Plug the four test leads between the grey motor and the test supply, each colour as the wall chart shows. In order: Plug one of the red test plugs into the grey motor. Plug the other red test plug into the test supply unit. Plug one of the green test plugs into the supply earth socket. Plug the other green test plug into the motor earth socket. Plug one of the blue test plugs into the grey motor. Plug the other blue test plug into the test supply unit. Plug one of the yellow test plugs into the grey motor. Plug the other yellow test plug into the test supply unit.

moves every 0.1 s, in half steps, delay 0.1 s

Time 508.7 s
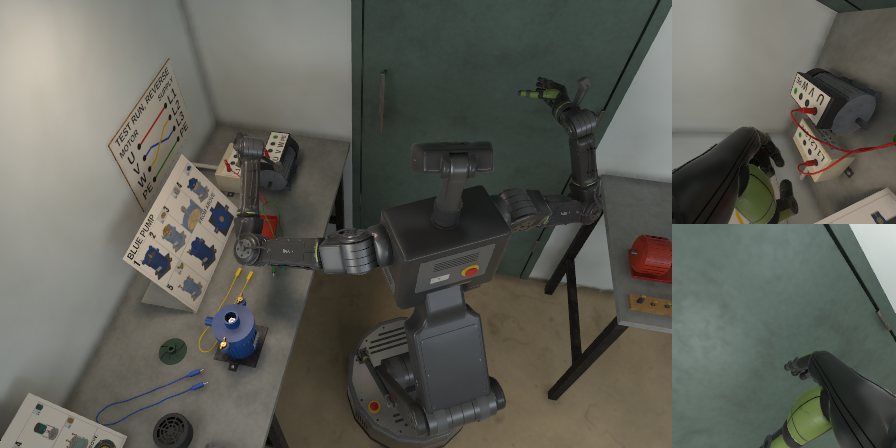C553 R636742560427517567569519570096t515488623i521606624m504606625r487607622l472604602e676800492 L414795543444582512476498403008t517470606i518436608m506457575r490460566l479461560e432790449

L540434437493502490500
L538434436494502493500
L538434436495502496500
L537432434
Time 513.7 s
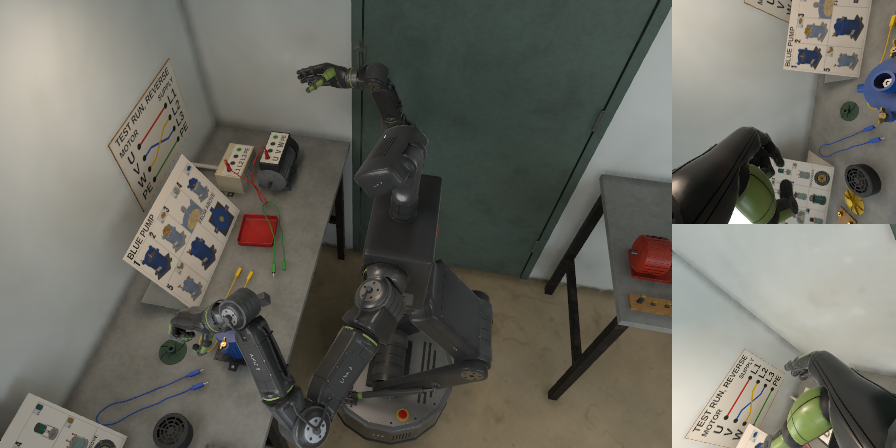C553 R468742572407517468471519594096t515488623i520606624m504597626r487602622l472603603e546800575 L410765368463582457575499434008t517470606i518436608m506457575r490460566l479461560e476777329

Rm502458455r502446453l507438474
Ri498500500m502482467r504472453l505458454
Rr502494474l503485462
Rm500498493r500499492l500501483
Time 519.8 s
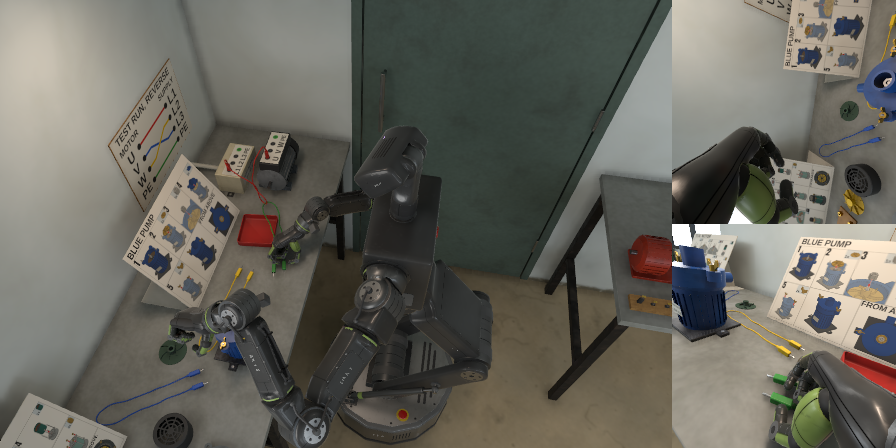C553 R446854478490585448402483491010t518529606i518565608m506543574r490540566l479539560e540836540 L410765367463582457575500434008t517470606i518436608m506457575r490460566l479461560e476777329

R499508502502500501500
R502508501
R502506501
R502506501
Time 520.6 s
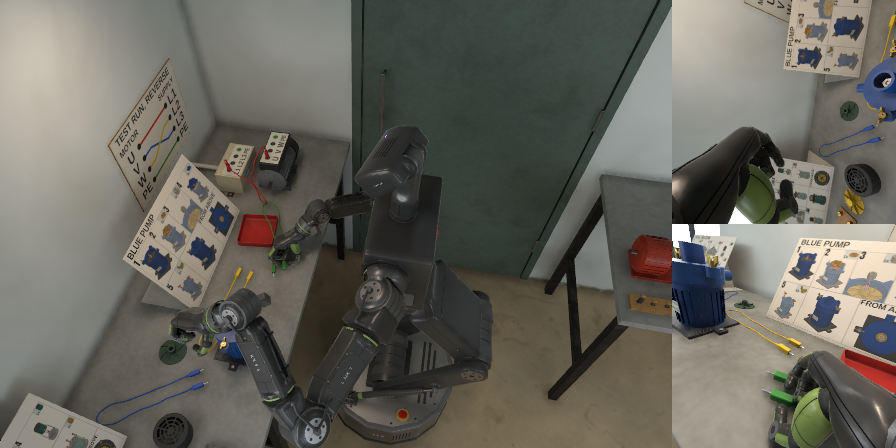C553 R446856478489585449402482491010t518529606i518565607m506543574r490540566l479539560e541837539 L410765367463582457575500434008t517470606i518436608m506457575r490460566l479461560e476777329

Rt499499501
hold
hold
hold
R510508502501500483500t500501499i500499499
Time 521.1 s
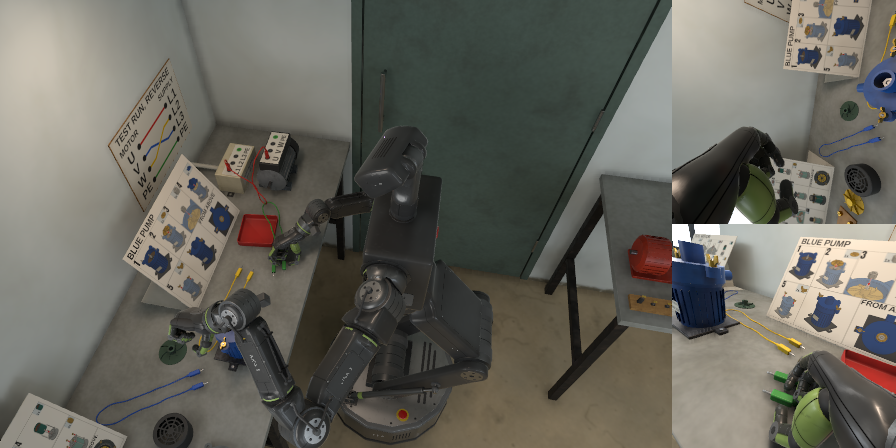C553 R446855478489585449402482491011t517529607i517565608m506543574r490540566l479539560e541837539 L410765367463582457575500434008t517470606i518436608m506457575r490460566l479461560e476777329

R515514505501500470500t501505498i501496498m500500499r500500499l500500499
R514516504503500475500t501511496i502490496m500500497r500500497l500500497
Rt502517492i503484492
Rt502516492i502485493m500500497r500500497l501500497
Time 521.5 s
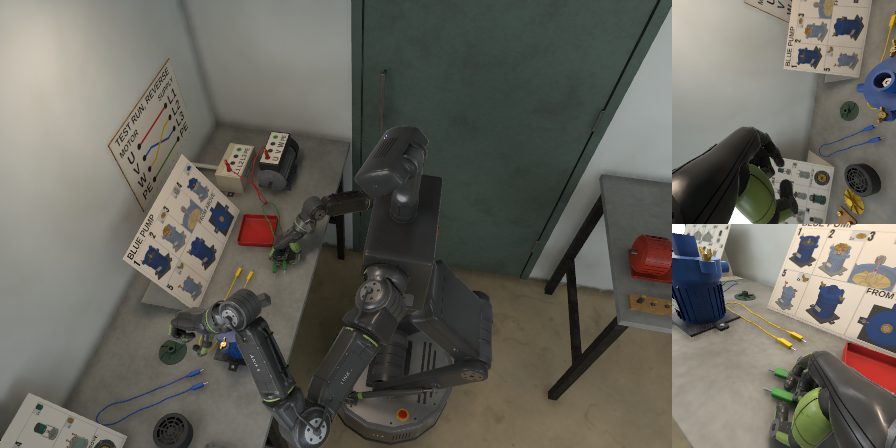C553 R448856478501587450401495491001t518535604i519559604m506543572r490540564l479539558e537836540 L410765367463582457575500434008t517470606i518436608m506457575r490460566l479461560e476777329

R502512501500500496500t502516492i502486493m500500497r500500497l501501498
Ri501485493m500500497r500500497l501501498
Rm500500497r500500497l500500498
Ri504484491m500500497r500500497l500500498
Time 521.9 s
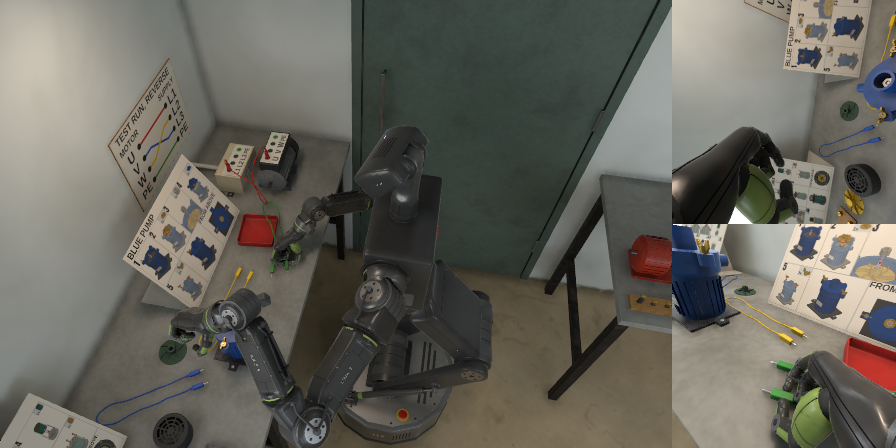C553 R448857478502587450400497491001t518536604i518560606m506543569r490540561l479540555e537836540 L410765367463582457575500434008t517470606i518436608m506457575r490460566l479461560e476777329

Rm500500497l500500498
hold
R503508503m500500497r500501498l500501498
R504500506
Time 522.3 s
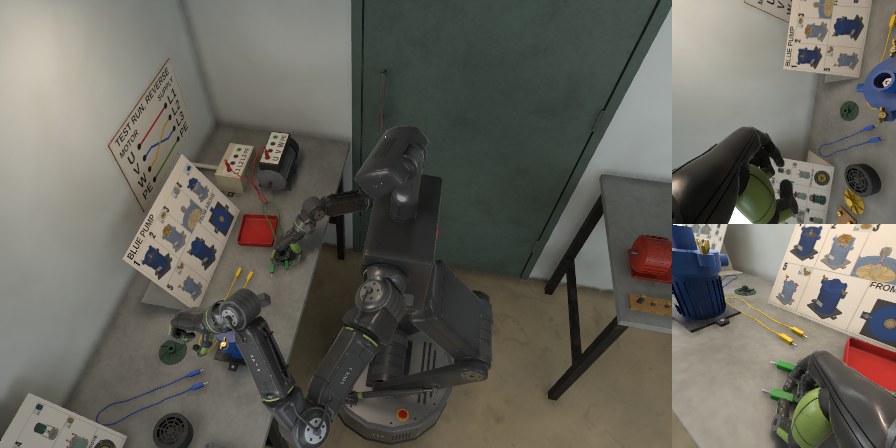C553 R448857478502586450400497491001t518536604i518560606m507544565r490540558l479540552e536836540 L410765367463582457575500434008t517470606i518436608m506457575r490460566l479461560e476777329

R505492513
R506486525t501517491i504482490m500502499r499502499l500501499
R510480535t500514492i503485492
R512474545t499510495i502489494m500501499r499501499l500501499
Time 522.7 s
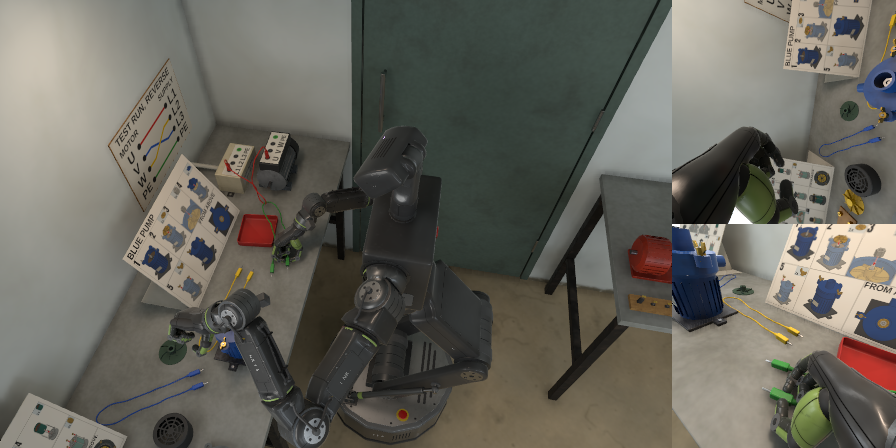C553 R450854483503587450400498491001t519536606i518558607m507545563r490542556l478542551e538834544 L410765367463582457575499434008t517470606i518436608m506457575r490460566l479461560e476777330

R511472547t499508496i502492495r500501499
R508482530
hold
hold
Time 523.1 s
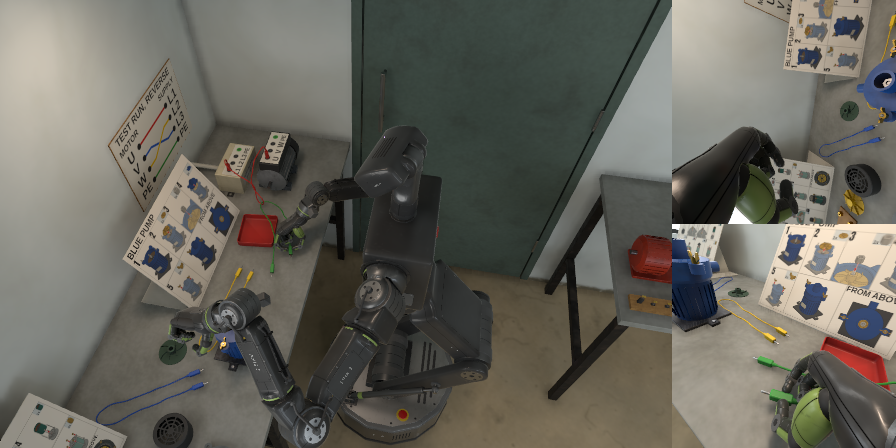C553 R451851489503587450400498491001t518536606i519559607m507545562r490543555l478542550e540831549 L410765368463582457575500434008t517470606i518436608m506457575r490460566l479461560e476777329

hold
hold
R505488518500498500500
R511478538498494499500
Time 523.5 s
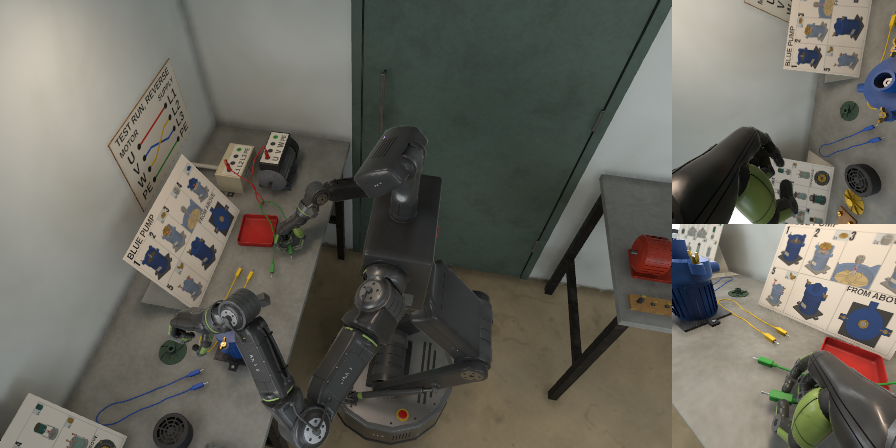C553 R451850490503587450401498490001t518536606i519559607m507545562r490543555l478542550e540830550 L410765367463582457575499434008t517470606i518436608m506457575r490460566l479461560e476777329

R521474558499488497500
R530478573499484497500
R535486578499480497500i501491494l500500501
R538498575501480498500t501510495i502489493m500500501r500500501
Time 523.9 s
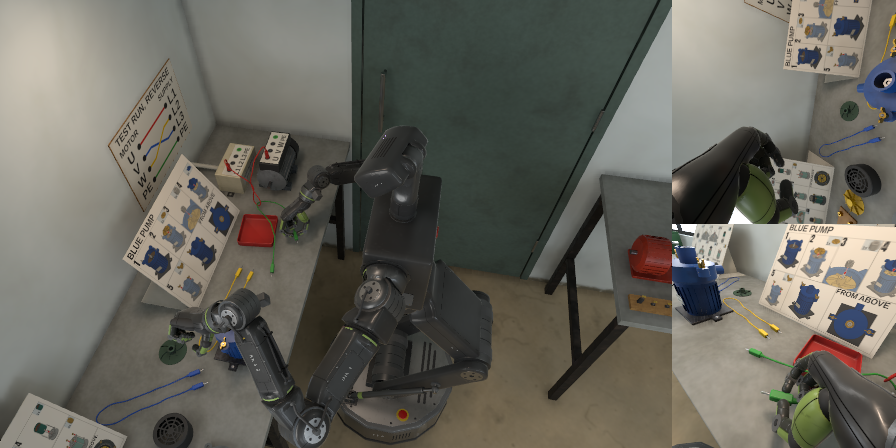C553 R457846505511586451402500478001t518536606i519559607m507545562r490543555l478542550e545819562 L410765368463582457575500434008t517470606i518436608m506457575r490460566l479461560e476777329

R535512562501480498500i502489493
R529524547500482500500t500507497i500492495e524482511
R520528529500486500500
R514526513500490500500r500500499
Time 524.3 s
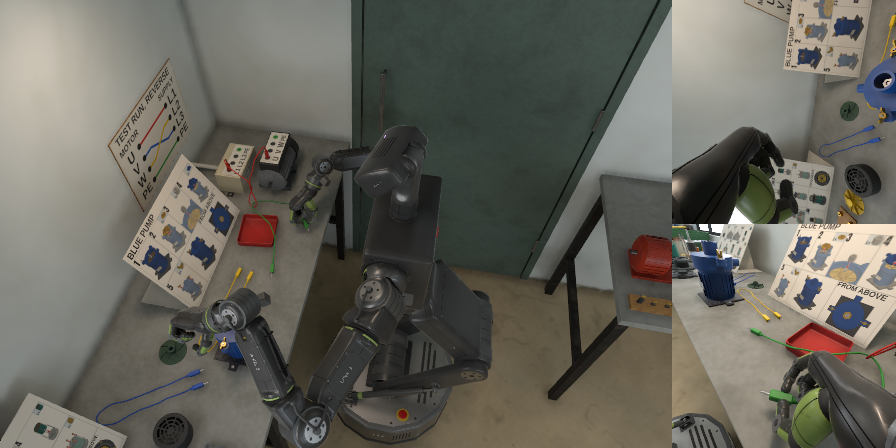C553 R464851516517587453406500466001t517535606i519558607m507545563r490543556l478542551e551813566 L410765368463582457575499434008t517470606i518436608m506457575r490460566l479461560e476777329

R509514504
R504504502500498500500
hold
hold
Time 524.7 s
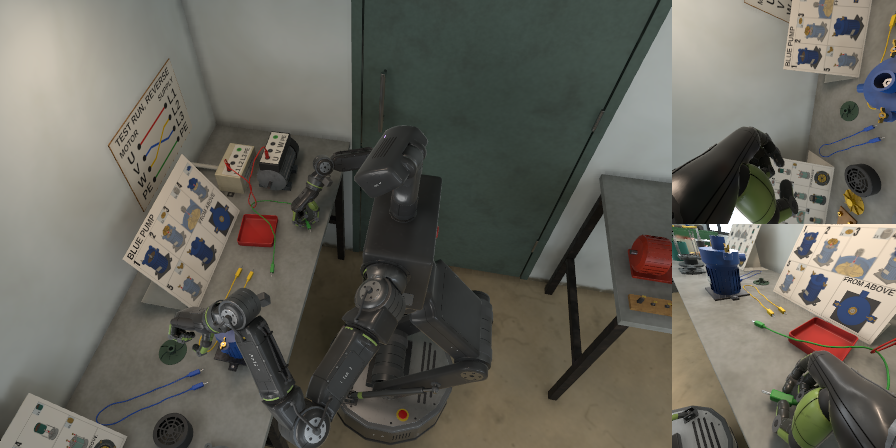C553 R465853516518587453407500463001t517535606i518558607m507545563r490543555l478542551e551814566 L410765368463582457575499434008t517470606i518436608m506457575r490460566l479461560e476777329

hold
hold
R501498498
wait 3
R500500500
R502506501
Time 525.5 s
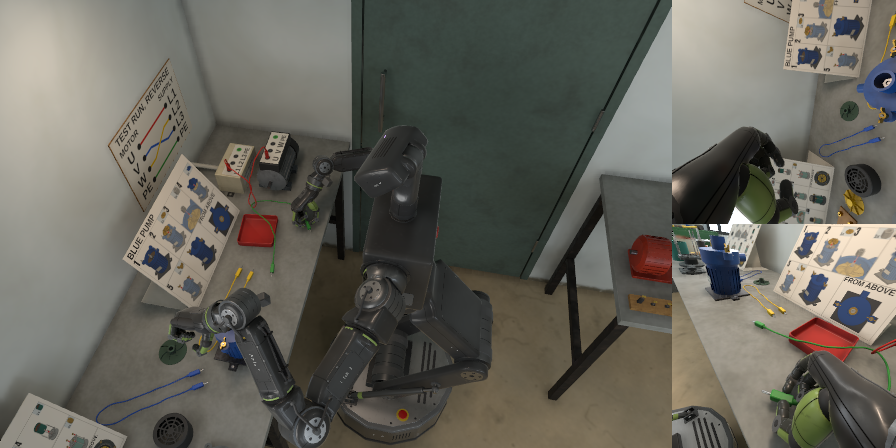C553 R465853516518587454407500463001t517535606i518558607m507545563r490543555l478542551e551814566 L410765368463582457575499434008t517470606i518436608m506457575r490460566l479461560e476777329

R502508501
R503508499
R500510500
R502510501
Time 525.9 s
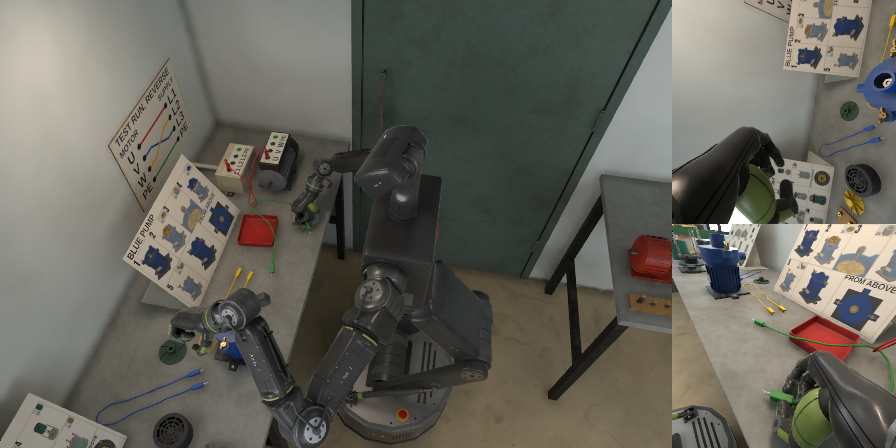C553 R465855516518587453407500463001t517535606i518558607m507545563r490543555l478542551e551815565 L410765368463582457575499434008t517470606i518436608m506457575r490460566l479461560e476777329

R502508501
R502508501
R502510501t501507497i502491494
R502498501
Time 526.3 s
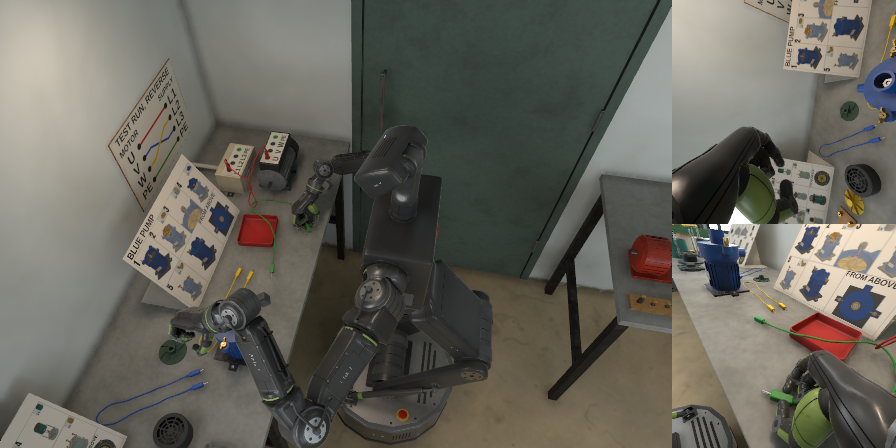C553 R465857516518587453407500463002t517535606i518558607m507545563r490543555l478542551e551815564 L410765368463582457575499434008t517470606i518436608m506457575r490460566l479461560e476777329

Rt501510496i502490494
R500498500
Ri502489494
Ri502489493
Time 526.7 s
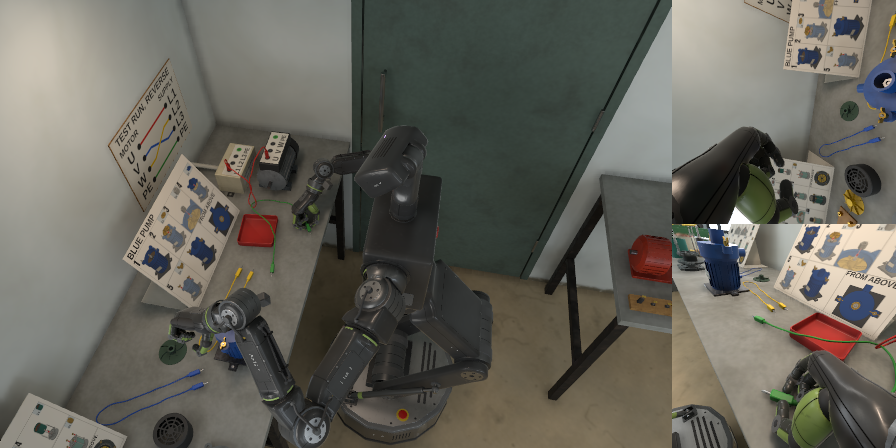C553 R465857516518587453407500463002t518535606i519558606m507545563r490543555l478542551e551815564 L410765368463582457575499434008t517470606i518436608m506457575r490460566l479461560e476777329

hold
hold
Rt500505498i501495497
Rt500499500i500501500
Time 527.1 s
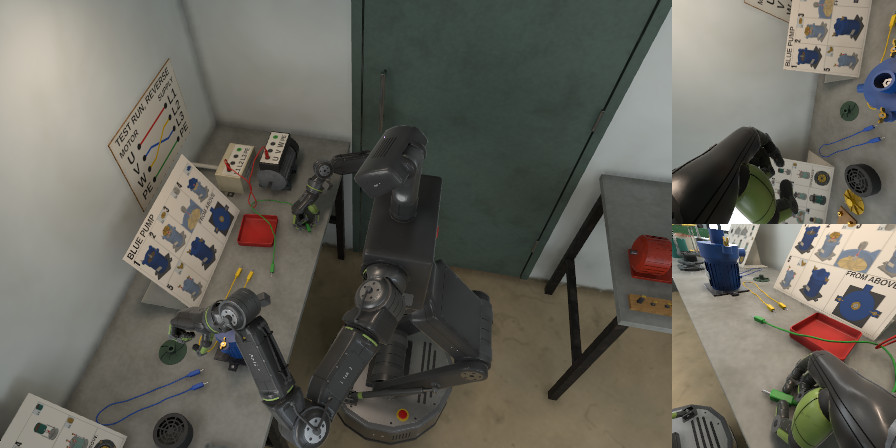C553 R465857516518587453407500463002t518535606i518558607m507545563r490543555l478542551e551815564 L410765368463582457575499434008t517470606i518436608m506457575r490460566l479461560e476777329

Rt500497500i500502500
Rt500495502i499504500
Rt500495500i499504500
Rt500497500i499504501m500499503r500498502l501499502
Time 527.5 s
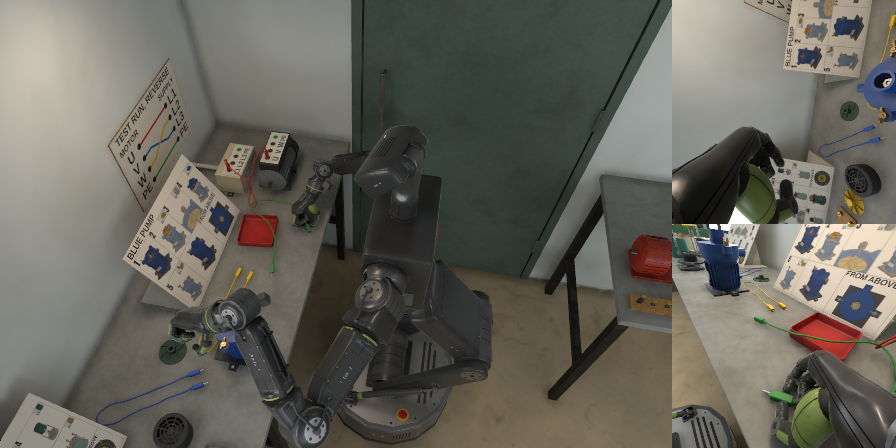C553 R465857516518587453407500463007t517531607i518561607m507545563r490543555l478542551e551815564 L410765368463582457575499434008t517470606i518436608m506457575r490460566l479461560e476777329

Rm500500506r500499503l500499502
Rm500500506r500498507l501498505
Ri500501500m500500506l500499503
Rm500499505l501498504
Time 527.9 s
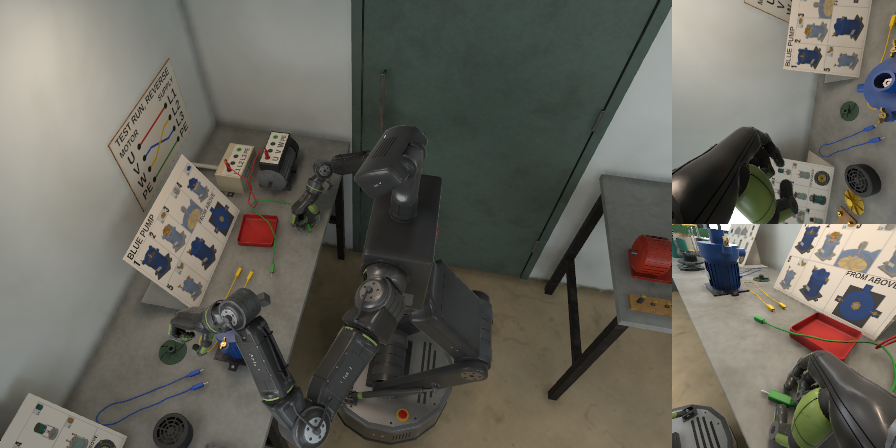C553 R465857516518587453407500463010t517529607i518564608m507545569r490541561l478540555e551815564 L410765368463582457575499434008t517470606i518436608m506457575r490460566l479461560e476777329

Rm500499504r500500502l501498503
Rr500500502l501499503
Rr500500502
R503484499r500500502
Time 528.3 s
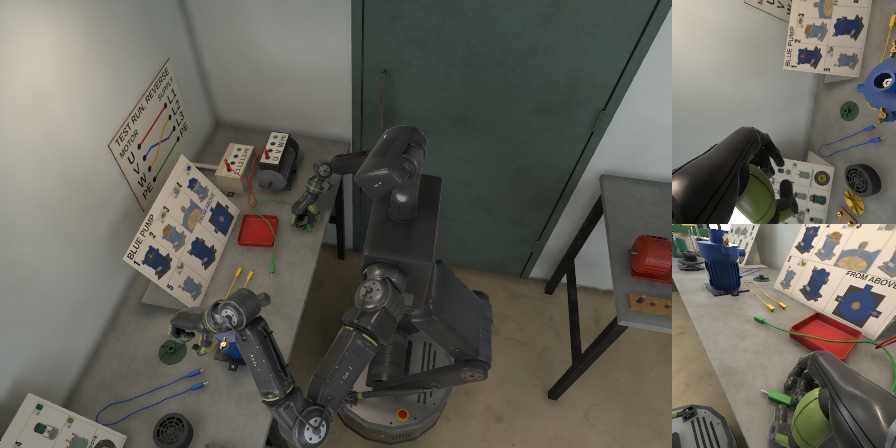C553 R465857516518587453407500463010t518529607i518565608m507543574r490540565l479539559e551815564 L410765368463582457575499434008t517470606i518436608m506457575r490460566l479461560e476777329

R503462499
R495448482497502501500
R483444457490506502500
R471454434490510502500
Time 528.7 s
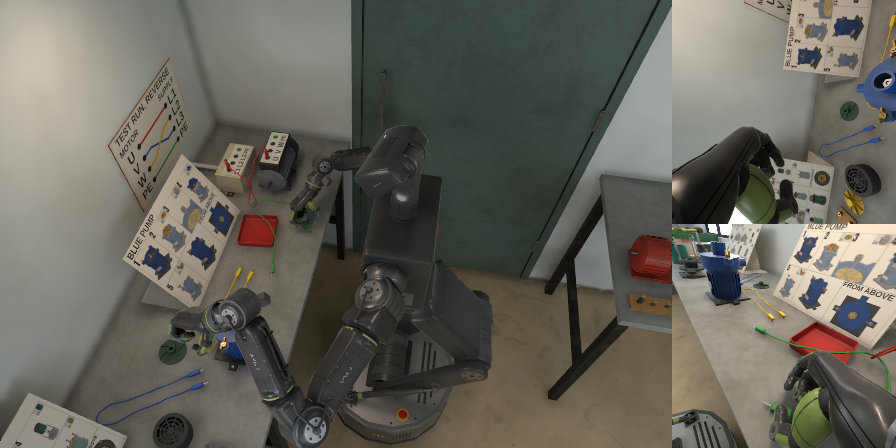C553 R463847511517585450406498465010t518529607i518565608m507543574r490540566l479539559e549814566 L410765368463582457575499434008t517470606i518436608m506457575r490460566l479461560e476777329

R463466423492510503500
R456478418496508505500
R453486416498508504500
R450494417501510503500
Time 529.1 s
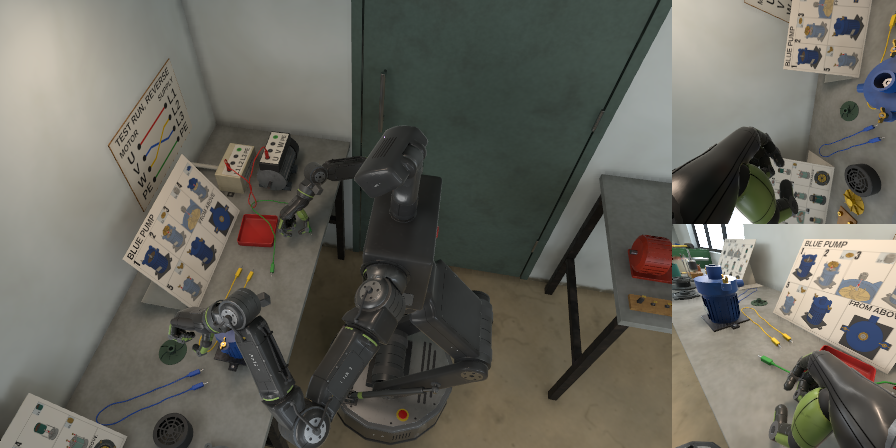C553 R453842494511584447404495472010t518529607i518565608m507543574r490540566l479539559e537823558 L410765368463582457575499434008t517470606i518436608m506457575r490460566l479461560e476777329

R447504420502514501500
R452516432504514500500e445542433
R461526447506512501500
R471530462505512498500
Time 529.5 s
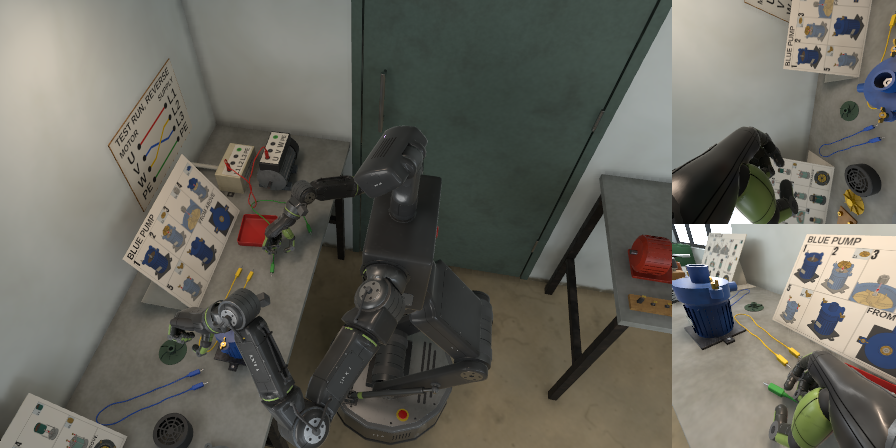C553 R442845478506585448402496481010t518529607i518565608m507543574r490540566l479539559e525832545 L409765367463582457575499434008t517470606i518436608m506457575r490460566l479461560e476777329

R481528480505510498500
R491518491503506499500
R498506499
hold
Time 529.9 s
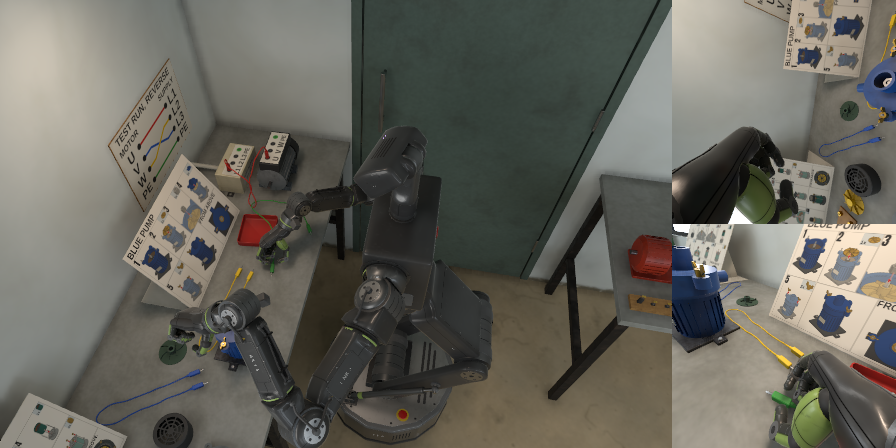C553 R439849475505586450401498486010t518529607i518565608m507543574r490540566l479539559e523834540 L410765367463582457575499434008t517470606i518436608m506457575r490460566l479461560e476777329

hold
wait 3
R503498503
hold
hold
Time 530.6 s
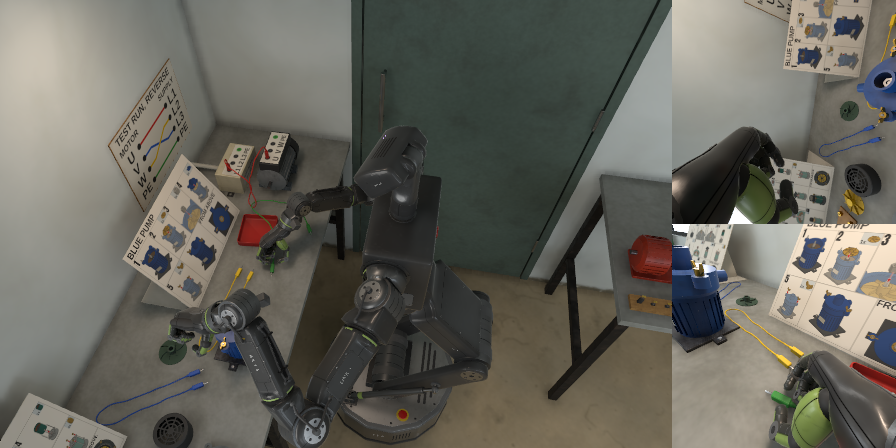C553 R439849476505586450401498486010t518529607i518565608m507543574r490540566l479539559e523834541 L410765367463582457575499434008t517470606i518436608m506457575r490460566l479461560e476777329

hold
R502500501500502500500
R498504499500506500500
R496504498500508500500
R495506497502508501500
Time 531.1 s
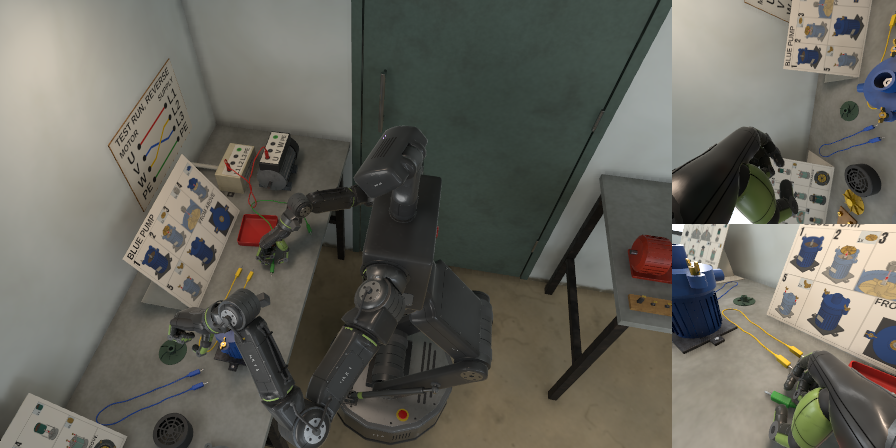C553 R438850475503586450401498490010t518529607i518565608m507543574r490540566l479539559e523834539 L410765367463582457575499434008t517470606i518436608m506457575r490460566l479461560e476777329

R494506499502508501500
R494506499500508500500
R496504498500508500500
R500506500
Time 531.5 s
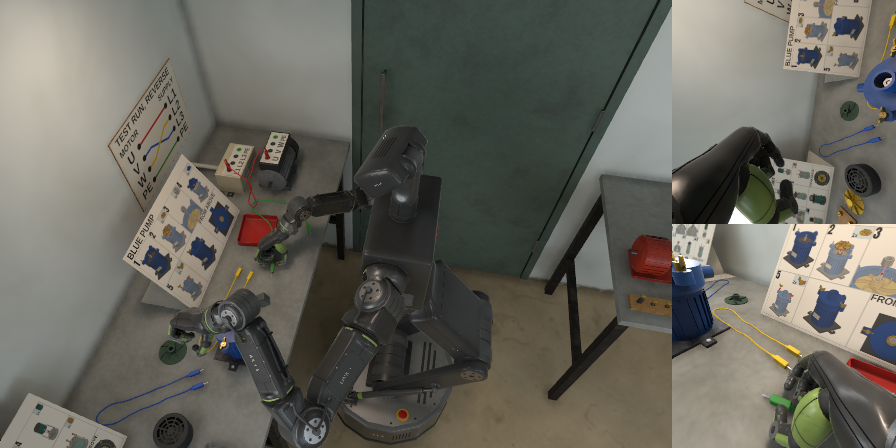C553 R436852475500587450400498496010t518529607i518565608m507543574r490540566l479539559e523836537 L410765367463582457575499434008t517470606i518436608m506457575r490460566l479461560e476777329

R502506501
R502508501
R502508501
R502508501
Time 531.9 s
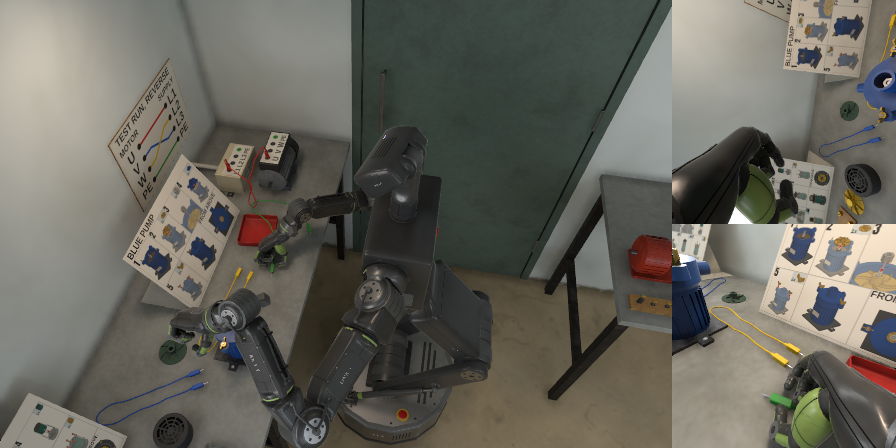C553 R436854475500587450400498496010t518529607i518565608m507543574r490540566l479539559e524836536 L410765367463582457575499434008t517470606i518436608m506457575r490460566l479461560e476777329

R502508501
R502508501
R501506503
R501506503
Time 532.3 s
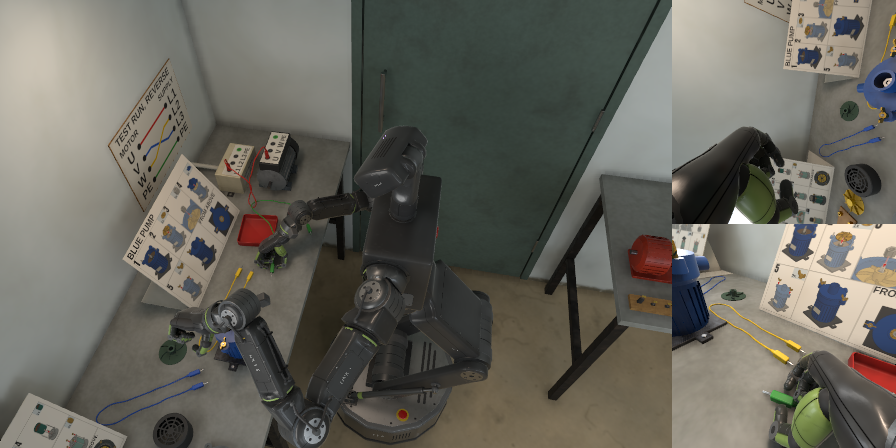C553 R436856475500587450400498496010t518529607i518565608m507543574r490540566l479539559e525836536 L410765367463582457575500434008t517470606i518436608m506457575r490460566l479461560e476777329

R504508502
R504508502
R502498501
Rt499499501
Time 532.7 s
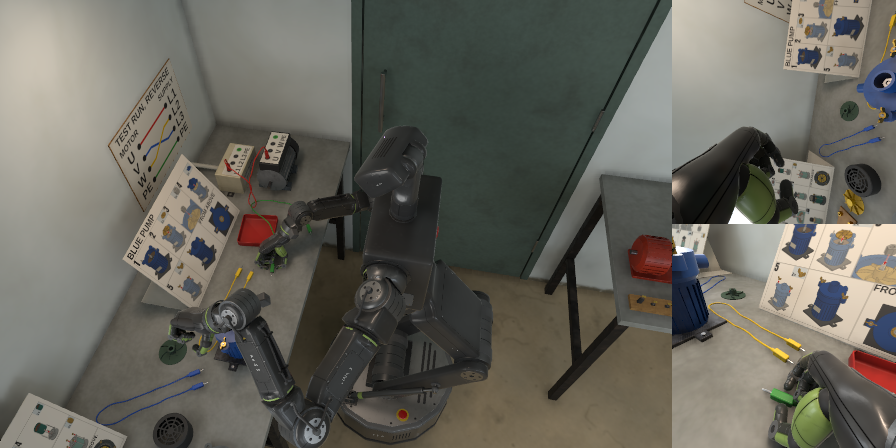C553 R436857475500587450400498496009t518530606i518565607m507543574r490540566l479539559e525836536 L410765367463582457575500434008t517470606i518436608m506457575r490460566l479461560e476777329

hold
hold
hold
hold
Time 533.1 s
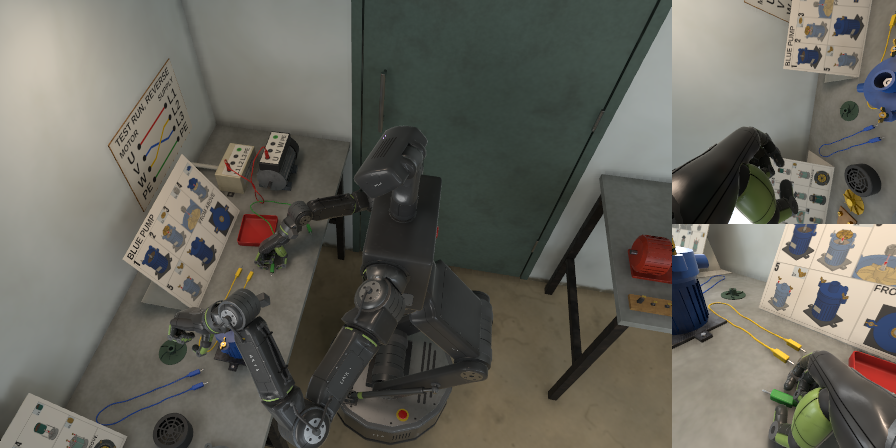C553 R436857475500587450400498496010t518529606i518565607m507543574r490540566l479539559e525836536 L410765367463582457575499434008t517470606i518436608m506457575r490460566l479461560e476777329

R504502502500500496500t500501500i500499500
R504504502500500491500t500504499i500497499m500500499r500500499
R502504501499500493500t500507497i501493497m500500497r500500497l500501498
Rt501513495i502488495l500500497
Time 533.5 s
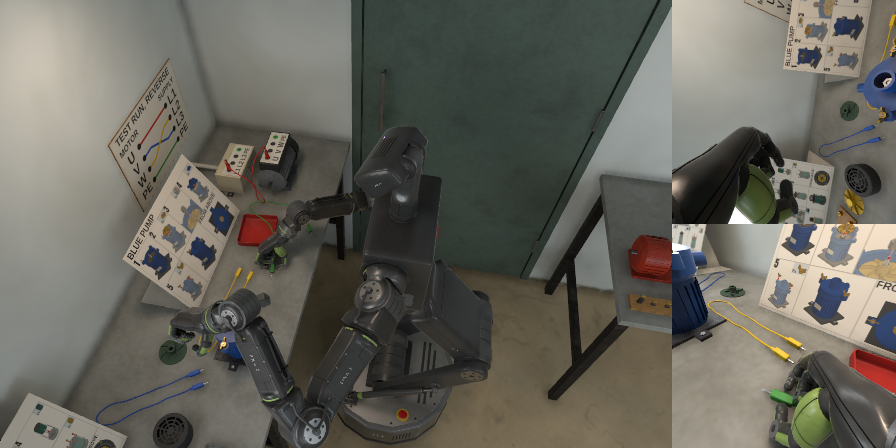C553 R436857475504586450400502496005t518533605i518562606m507543572r490540565l479539559e523836536 L410765367463582457575499434008t517470606i518436608m506457575r490460566l479461560e476777329

Rt502516492i503485493m500500497r500500497l501500497
Rt502517492i503486493m500500497r500500497l501501498
Rt502517491i502485492m500500497r500500497l501501498
Rt502517490i502484491m500500497r500500497l500500498
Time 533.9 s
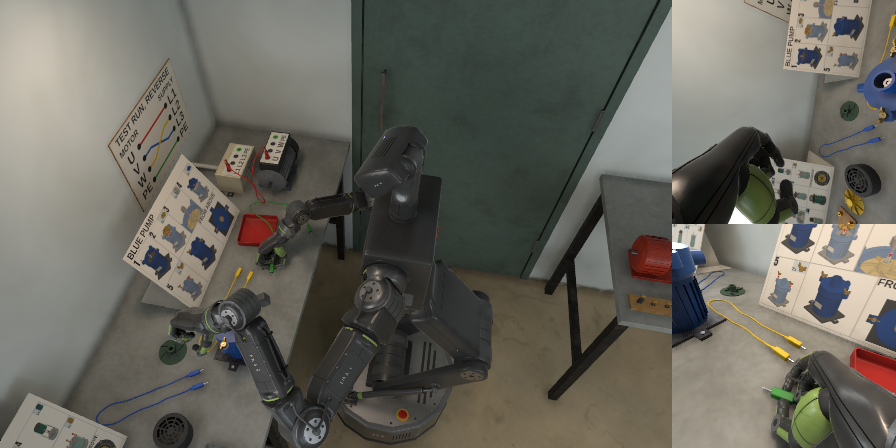C553 R436857475504586450400502496000t518536605i518560606m507543568r490540561l479540555e523836536 L410765367463582457575500434008t517470606i518436608m506457575r490460566l479461560e476777329

Rm500500497r500500497l500500498
Rt502517489m500500497l500500498
R502502501
R502500501m500501498r499501498l500501498
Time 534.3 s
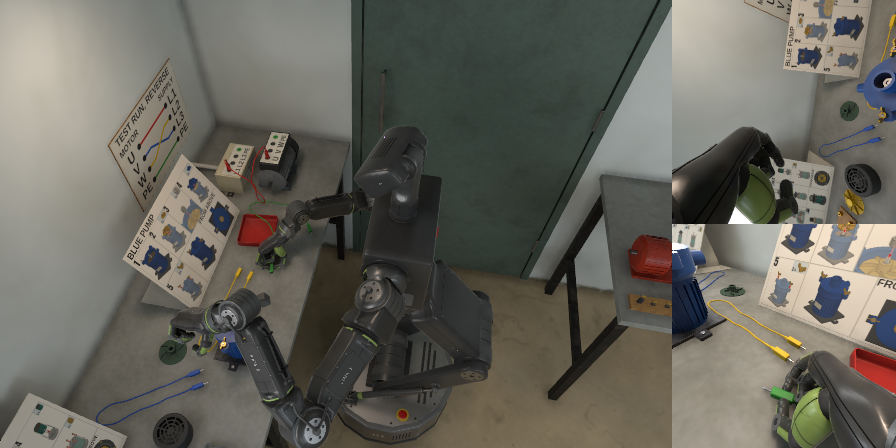C553 R436857475504586450400502496000t518537605i519560606m507543565r491540558l479540553e523836536 L410765367463582457575500434008t517470606i518436608m506457575r490460566l479461560e476777329

R502494501
R502486501
R500472500t502515490m500501499r500502499l500501499
R500464500t501511493i501488493m500501498
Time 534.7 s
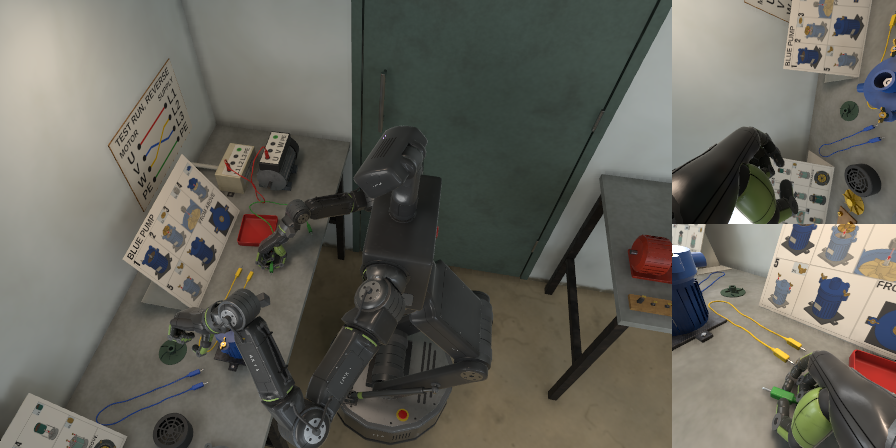C553 R436854475504586450400503496000t518537606i519560607m507545563r490541556l478541551e522836536 L410765367463582457575499434008t517470606i518436608m506457575r490460566l479461560e476777329

R502458501t500506496i500492496r500501499
R502458501r500501499
R502470501i501493496
Rt501508496i502492496m500500501
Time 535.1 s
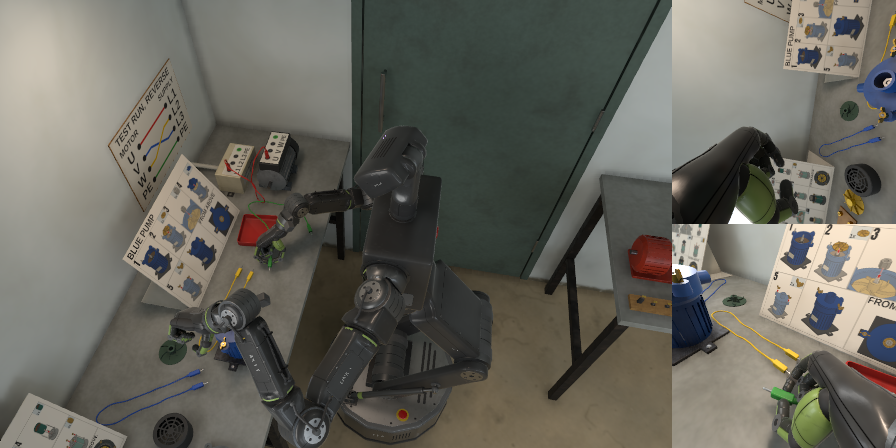C553 R436847475504586450400503496001t518536605i518559607m507545562r490543555l478542550e519835537 L410765367463582457575499434008t517470606i518436608m506457575r490460566l479461560e476777329

hold
hold
hold
hold
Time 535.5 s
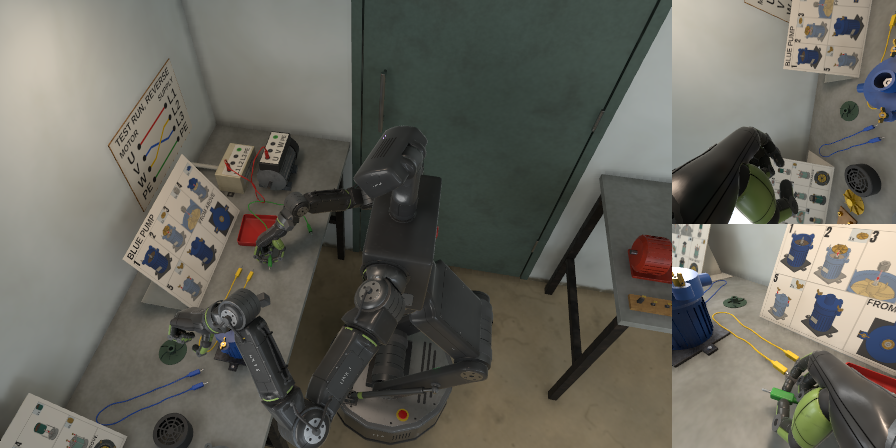C553 R436846474504586450400503496001t518536605i519559607m507545563r490543555l478542550e519835537 L410765367463582457575499434008t517470606i518436608m506457575r490460566l479461560e476777329

R496476509503500499500
R490452517506502501500
R479432530513502501500t501509496i501491496
R472422542518502499500t501508496i501492496
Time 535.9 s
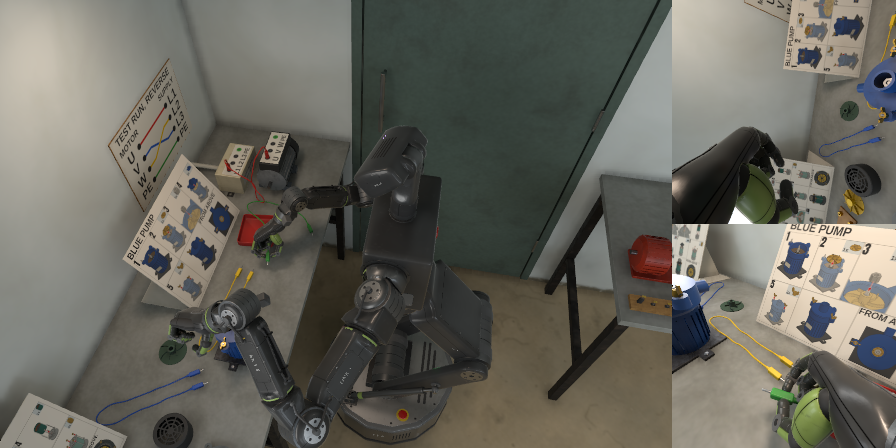C553 R434838478503589455400502497001t518536605i519559607m507545563r490543555l478542550e513831539 L410765367463582457575499434008t517470606i518436608m506457575r490460566l479461560e476777329

R469418552520504500500
R472422560522504501500
R474426565522504499500
R474432570522502499500
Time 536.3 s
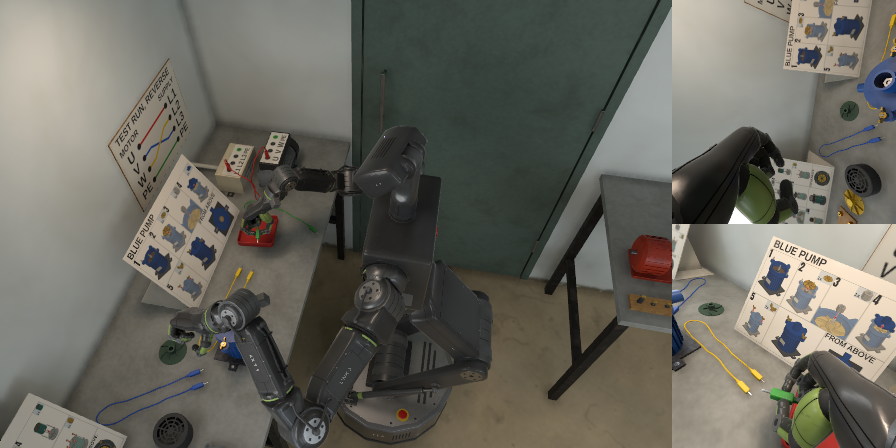C553 R427822491502595470400503501001t518536606i519559607m507545563r490543555l478542550e500820544 L410765367463582457575499434008t517470606i518436608m506457575r490460566l479461560e476777329

R476438575524502500500
R477442578524504500500
R480448581522504499500
R480454586524502500500
